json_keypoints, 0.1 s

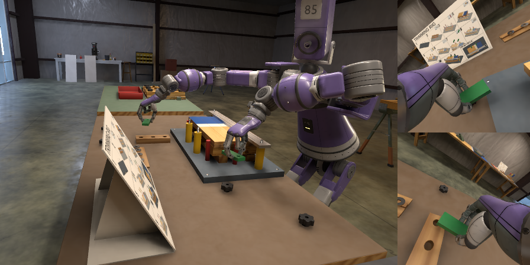R 606 -537 103, 3 -2 -100, 87 -50 4, 27, tips 15 27 124, 24 69 125, 7 69 125, -10 43 55. L 511 71 121, 3 1 -100, -100 0 -3, 27, tips 15 -26 124, 24 -68 125, 6 -68 125, -10 -43 56. Base. Camera 1090 749 450, -51 -81 -28, -86 51 6
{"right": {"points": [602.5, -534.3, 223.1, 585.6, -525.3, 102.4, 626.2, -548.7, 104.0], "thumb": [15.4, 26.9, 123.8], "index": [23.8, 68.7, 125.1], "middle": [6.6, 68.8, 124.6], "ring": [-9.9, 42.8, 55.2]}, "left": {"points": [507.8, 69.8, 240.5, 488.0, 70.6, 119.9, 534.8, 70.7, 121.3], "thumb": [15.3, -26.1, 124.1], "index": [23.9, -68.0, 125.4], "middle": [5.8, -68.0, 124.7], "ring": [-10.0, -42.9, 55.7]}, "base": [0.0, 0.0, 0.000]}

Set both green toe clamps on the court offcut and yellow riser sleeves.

{"right": {"points": [598.4, -502.8, 241.8, 586.8, -500.8, 121.3, 618.2, -508.3, 122.5], "thumb": [16.8, 44.1, 119.1], "index": [22.5, 58.6, 122.5], "middle": [6.2, 59.7, 121.7], "ring": [-9.9, 42.4, 55.4]}, "left": {"points": [518.5, 16.5, 267.0, 507.0, 19.7, 146.5, 538.0, 10.9, 147.7], "thumb": [17.0, -44.6, 118.8], "index": [22.8, -59.4, 123.2], "middle": [6.2, -60.3, 122.3], "ring": [-10.0, -42.9, 55.6]}, "base": [0.1, 0.1, 0.000]}
